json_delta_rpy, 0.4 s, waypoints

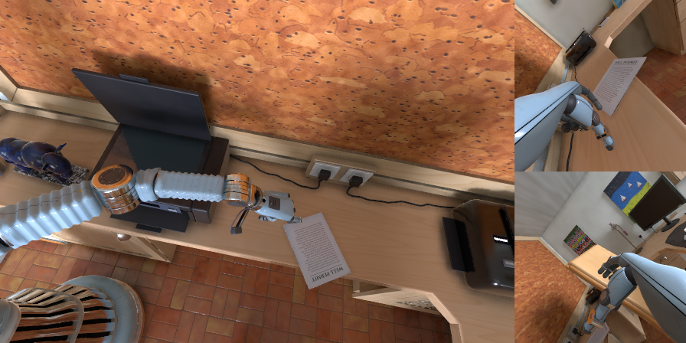R 567 -42 361, 23 97 -4, 97 -23 13, 108, tips 16 23 126, 25 155 127, 7 155 127, -11 156 122, -28 156 103. L 750 469 57, -16 9 -98, -98 -13 14, 43, tips 16 -40 128, 16 -131 127, 7 -69 82, -9 -63 72, -21 -61 63. Camera 668 186 837, -1 49 -87, 98 18 8

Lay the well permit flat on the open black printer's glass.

{"right": {"position": {"x": 0.2, "y": -0.1, "z": -0.2}, "rotation": {"roll": 0.1, "pitch": -0.2, "yaw": 0.1}}, "left": {"position": {"x": 11.4, "y": -32.8, "z": 31.5}, "rotation": {"roll": 15.8, "pitch": 4.2, "yaw": -17.5}, "grip": 0.33, "thumb": {"thumb_x": 0.2, "thumb_y": -4.2, "thumb_z": -0.5}, "index": {"index_x": -0.1, "index_y": 7.7, "index_z": 0.0}, "middle": {"middle_x": 0.0, "middle_y": 0.4, "middle_z": -2.1}, "ring": {"ring_x": 0.0, "ring_y": 0.5, "ring_z": -2.5}, "little": {"little_x": 0.8, "little_y": 0.1, "little_z": -2.1}}}
